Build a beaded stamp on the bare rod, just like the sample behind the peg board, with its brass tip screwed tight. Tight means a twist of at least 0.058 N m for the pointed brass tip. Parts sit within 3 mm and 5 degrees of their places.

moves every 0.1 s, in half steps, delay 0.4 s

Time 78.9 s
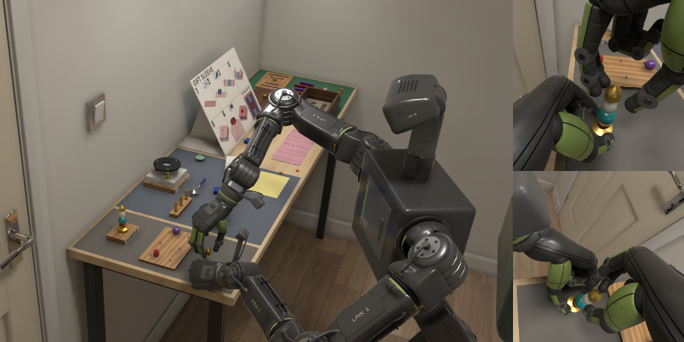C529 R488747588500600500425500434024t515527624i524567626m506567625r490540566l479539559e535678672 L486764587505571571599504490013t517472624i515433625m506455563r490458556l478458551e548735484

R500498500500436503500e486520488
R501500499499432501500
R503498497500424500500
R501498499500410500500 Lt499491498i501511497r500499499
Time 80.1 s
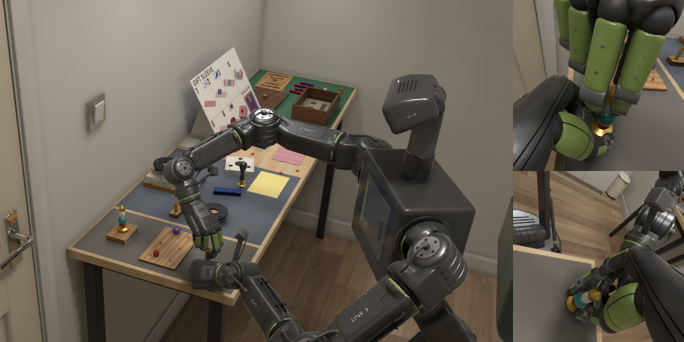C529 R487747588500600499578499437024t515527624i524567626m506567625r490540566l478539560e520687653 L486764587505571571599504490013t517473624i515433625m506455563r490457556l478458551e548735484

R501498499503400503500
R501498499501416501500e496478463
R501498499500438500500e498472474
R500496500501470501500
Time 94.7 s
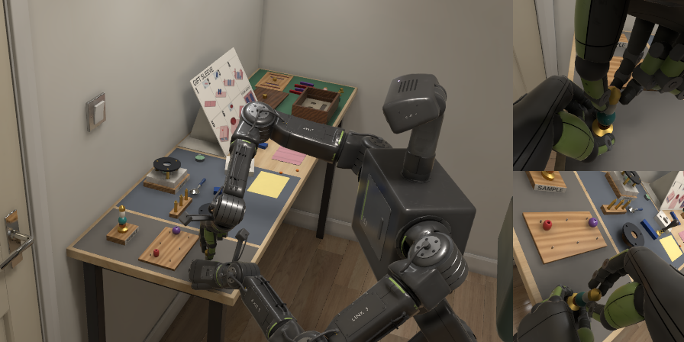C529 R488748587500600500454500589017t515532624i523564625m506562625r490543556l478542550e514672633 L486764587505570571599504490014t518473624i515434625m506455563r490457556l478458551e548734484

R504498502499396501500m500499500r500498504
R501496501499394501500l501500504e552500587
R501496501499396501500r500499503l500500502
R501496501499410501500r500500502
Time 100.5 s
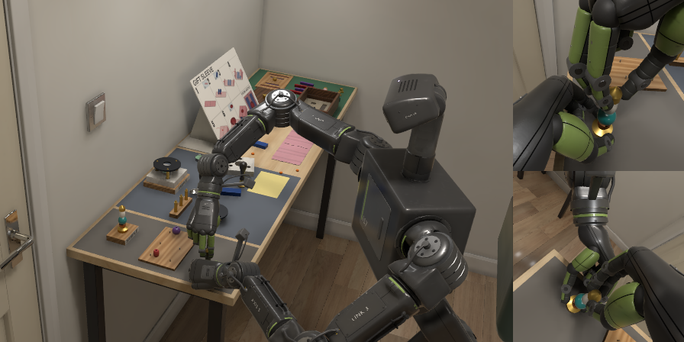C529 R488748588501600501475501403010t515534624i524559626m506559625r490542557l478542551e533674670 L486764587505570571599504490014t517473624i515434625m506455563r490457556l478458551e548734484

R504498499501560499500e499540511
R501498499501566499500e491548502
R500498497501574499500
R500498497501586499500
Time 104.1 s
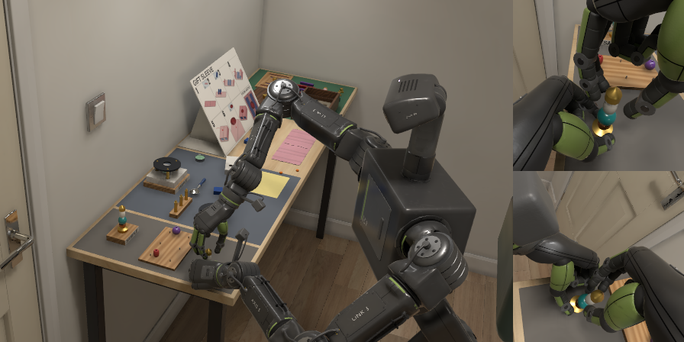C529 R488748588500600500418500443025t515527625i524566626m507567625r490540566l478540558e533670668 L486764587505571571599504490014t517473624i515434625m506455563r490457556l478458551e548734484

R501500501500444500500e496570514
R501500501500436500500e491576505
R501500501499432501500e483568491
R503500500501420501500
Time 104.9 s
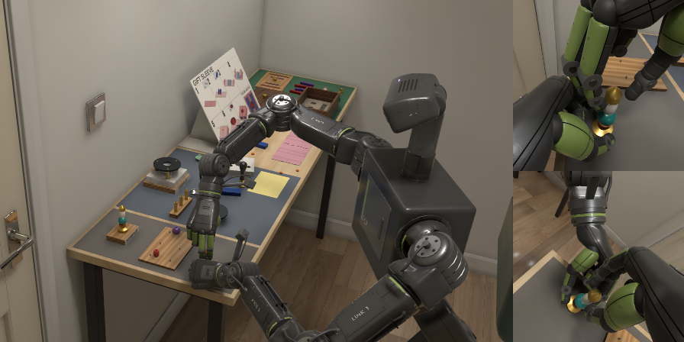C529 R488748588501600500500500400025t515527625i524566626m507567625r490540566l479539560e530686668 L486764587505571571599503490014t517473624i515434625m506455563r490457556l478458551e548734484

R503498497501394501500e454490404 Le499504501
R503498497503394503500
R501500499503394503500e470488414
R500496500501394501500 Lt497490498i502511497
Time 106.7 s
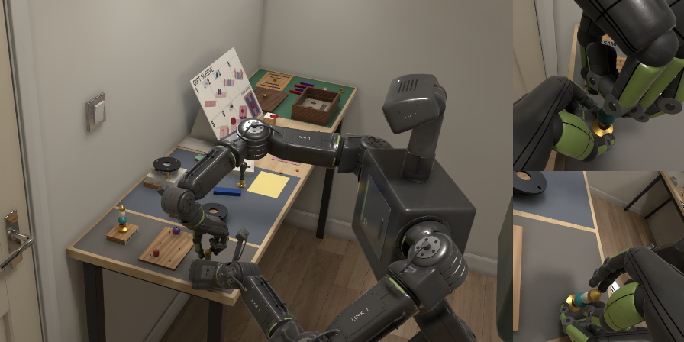C529 R487747587500600500578500563024t515527625i524566626m507566625r490540566l479539560e512684627 L486764587505570571599504490013t517473625i516434625m506455563r490457556l478458551e548734484

R500498500500504500500m500495500
R500498500500504500500t501506498i499498499m500499499
R501498499500506500500t502511497i499495499m499498498r500500498l500500498
R503498500501514501500r500500497
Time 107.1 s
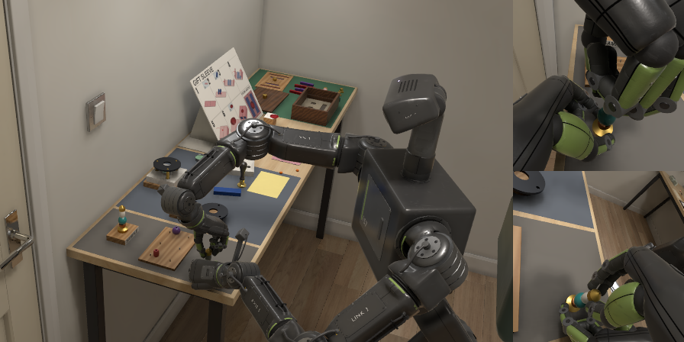C529 R487747587500600500579500561012t514533625i524560626m507560626r490540566l479539560e512684627 L486764587505570571599504490013t517473625i516434625m506455563r490457556l478458551e548734484

R501498501501530501500t501509498m500496498l501500497e500498503
R501498501500548500500m500497499r500500497 Lt499490497
R501498501500570500500i499495499r500500497l501501497
R503498503500588500500t502508498
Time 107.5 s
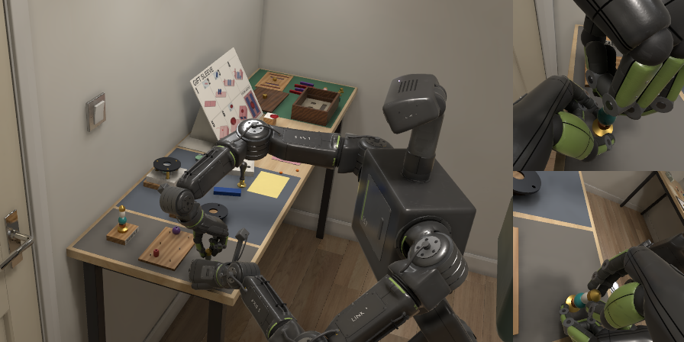C529 R487747587501600500581500559012t514533624i524560625m506560625r490540565l479539559e512684627 L486764587505570571599504490013t517473625i516434625m506455563r490457556l478458551e548734484

R503498503500600500500t503510497i499494498m500497498r500500497l500500498e514508560 Le500502500
R503498503500604500500t503511497m500496498l500500498
R501498501500604500500t503512497i498494498r500501497l500500498e529500582
R503498500500604500500l500501498
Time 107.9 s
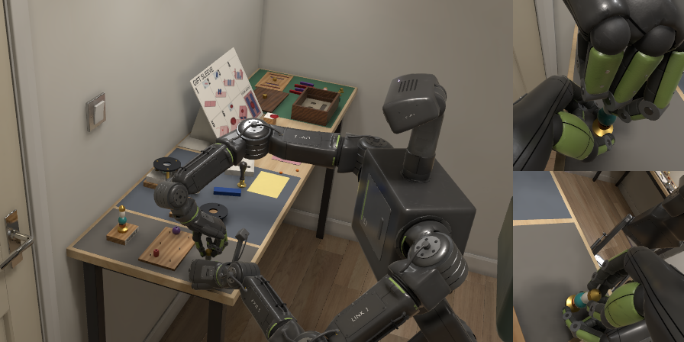C529 R487747587500600500598500518011t513534624i524560626m506559625r490540561l480539555e513686633 L486764587505570571599504490014t517473624i516434625m506455563r490457556l478458551e548734484

R503496500500606500500e544492590 Le500498500
R504496502499606501500i499493498r499501498l500501499
R504496502499606501500e553482579
R504496499499598501500 Le497504500
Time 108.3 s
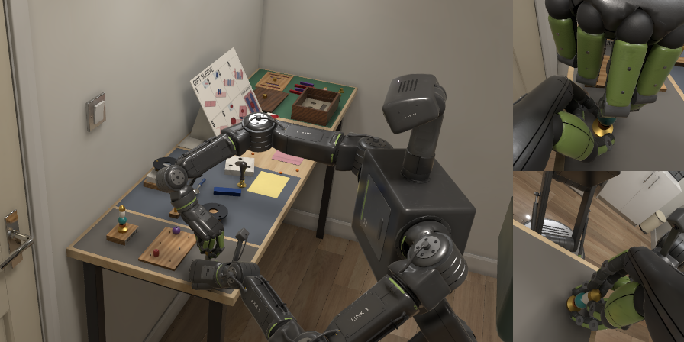C529 R487748588500600501583500443010t513535624i524560625m506559625r491541558l479540553e519686650 L486764587505570571599504490014t517473624i516434625m506455563r490457556l478458551e548734484

R504496496499586501500m500495498r500502499l500501499e538468541
R504494496499574501500e527454524
R503494494499566501500
R503496494499558499500
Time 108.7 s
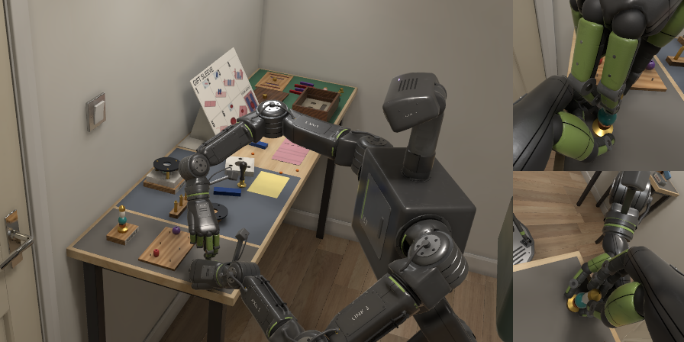C529 R488748588501600501517501402010t513535624i524560626m506559625r490542556l479541552e530683667 L486764587505571571599504490014t517473624i516434625m506455563r490457556l478458551e548734484

R506494495499554499500
R507496496500552500500t504511496e504492502
R506496495501556499500e501524507
R503498497500564497500e498546510
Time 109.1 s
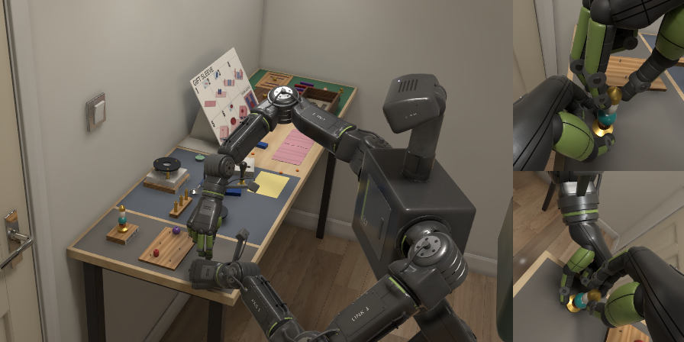C529 R488748588500600500468500405010t513535624i524560626m506559625r490543556l478542551e534675670 L486764587505570571599504490014t518473624i516434625m506455563r490457556l478458551e548734484

R501498499501570499500e487546495
R501498499501580499500
R502498496501594499500
R502498496503604500500
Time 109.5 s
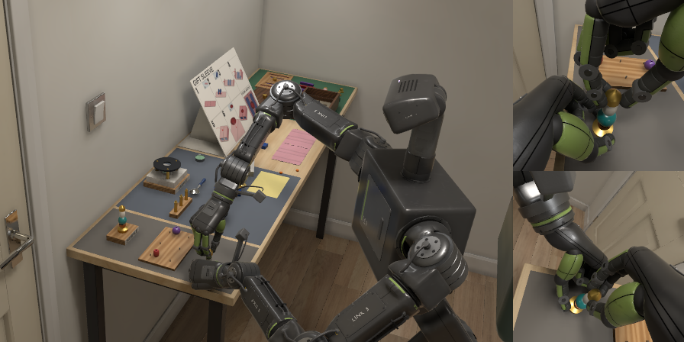C529 R488748588500600500433501426010t514535624i524560626m506559625r490543556l478542551e535674671 L486764587505570571599504490014t517473624i516434625m506455563r490457556l478458551e548734484

R502500496503606500500e440502416
R500500497503606497500
R500500497503606497500
R503500497503606497500e461508409
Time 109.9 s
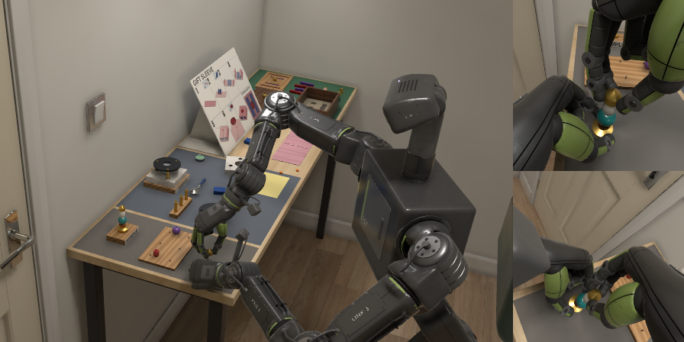C529 R488748588501600499403500477009t514535624i524560626m506559625r490543556l478542551e530681667 L486764587505570571599504490014t517474624i516434625m506455563r490457556l478458551e548734484

R503500497503606497500e469478409
R503500497503598497500e479456414
R501500499503584497500t503510497i498492497m500496499e488452427
R501498499503558497500e495464450 Lt500489498i501510497
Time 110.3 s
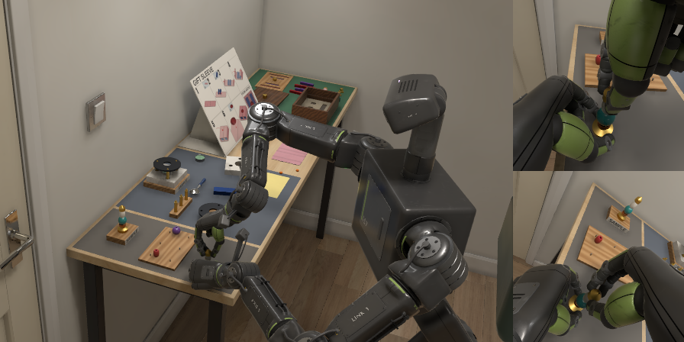C529 R488748587499600499416500554009t514535624i524559626m506559625r490543556l478542551e518683649 L486764587505570571599504490014t517473624i516434625m506455563r490457556l478458551e548734484

R503498497500528497500
hold
hold
R503500500t503508498i498494498m500497499
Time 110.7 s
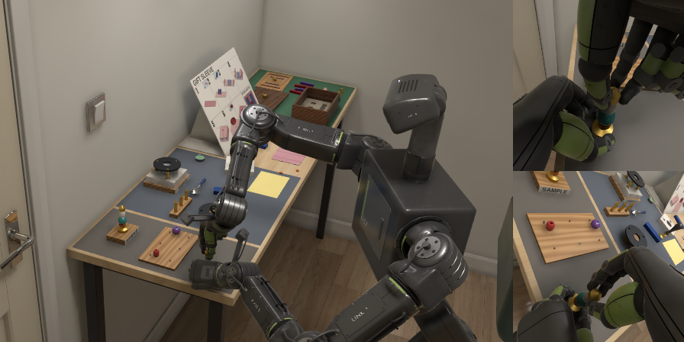C529 R487748587499600500476500597009t514535624i524559625m506559625r490543556l478542551e513674629 L486764587505570571599504490014t517473624i516434625m506455563r490457556l478458551e548734484

R503500500500494500500t501503499i499498499m500499499
R503498500500480500500t500499500i500501500m500501500
R501498499500462500500t500497500i500503500m500503500
R503498497500434500500t500495500i500504500m500505500e510480532
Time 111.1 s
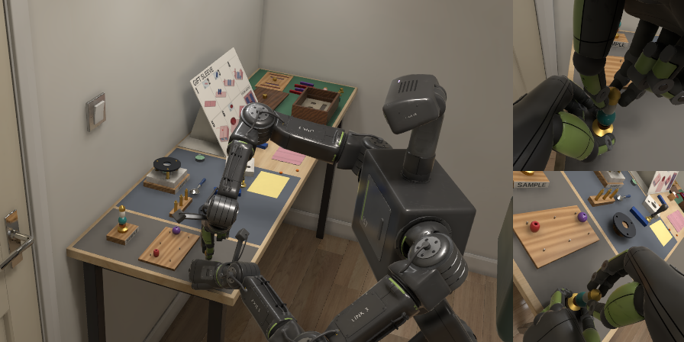C529 R488748587500600500483500599009t514535624i524559625m506559625r490543556l478542551e513673629 L486764587505570571599504490014t518473624i516434625m506455563r490457556l478458551e548734484

R504498499499410501500t500494500i500506500m500507500r500499502l500499501
R503496500499400501500m500506500r500498506l501498505e522478563
R503498500499400501500i500502500r500498504l500499504
R504498502499398501500m500500501r500499507l500499503e536488581
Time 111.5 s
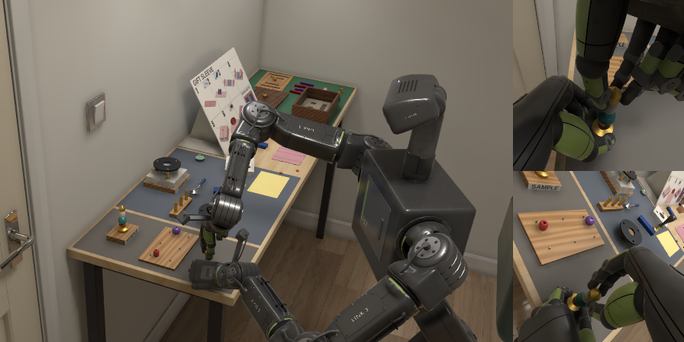C529 R488748587500600500462500593014t514533624i524562626m506561625r490543556l478542551e515671633 L486764587505570571599504490014t518473624i516434625m506455563r490457556l478458551e548734484

R504496502499398501500m500499500r500499505l501498503
R504496502499400501500r500499505l501498503e548518594
R503498503499402501500t501500500r500500502
R500498503499408501500r500500501l500500501
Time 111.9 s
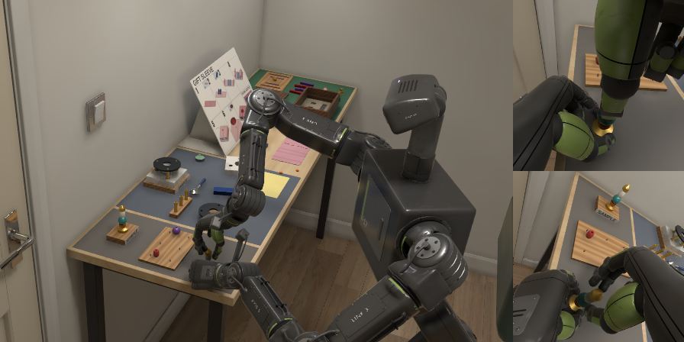C529 R488748587500600500414500551025t514528624i524567626m506568625r490541560l478540555e518668643 L486764587505570571599504490013t518473624i516434625m506455563r490457556l478458551e548734484

R500496503499416501500l500501501
R500496500499428501500
R499496499499442501500l500501501
R497496500499450501500
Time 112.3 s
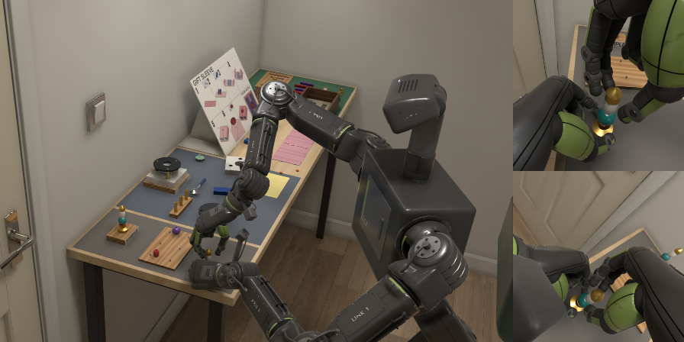C529 R488748587500600500403500476025t515527624i524567626m506567625r490540566l479538558e528670663 L486764587505571571599504490013t518473624i516434625m506455563r490457556l478458551e548734484

R497496500500452503500l500500501
R499498501500452503500e501534513
R500500503501448501500e500568521
R500500503500444500500e496574514
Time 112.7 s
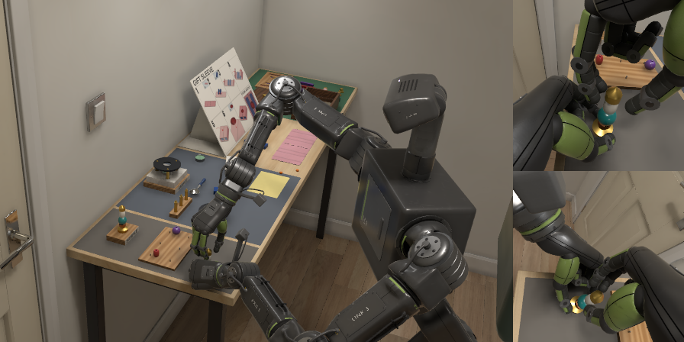C529 R488748588501600500433501426025t515527624i524567626m506567625r490540566l479539559e534667668 L486764587505571571599504490014t518473624i516434625m506455563r490457556l478458551e548734484

R503498500500440500500e490568501
R501500499500428500500e478562482
R501502499501412501500
R501500499499400501500
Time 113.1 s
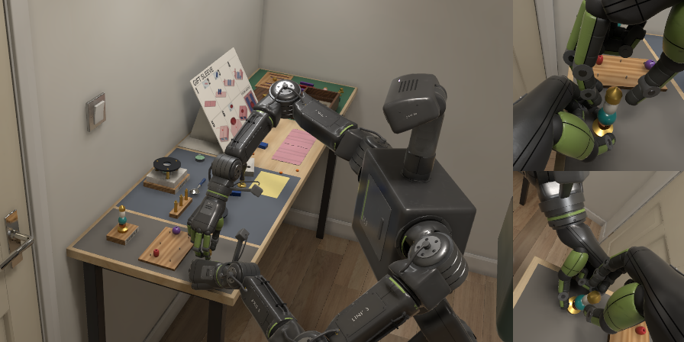C529 R488748588500600500461500408025t515527624i524567626m506567625r490540566l478539560e534674670 L486764587505571571599504490014t518473624i516434625m506455563r490457556l478458551e548734484

R500496497499398501500
R503500497501400501500
R503498497501398501500e452502411
R503498497501398501500e456486407
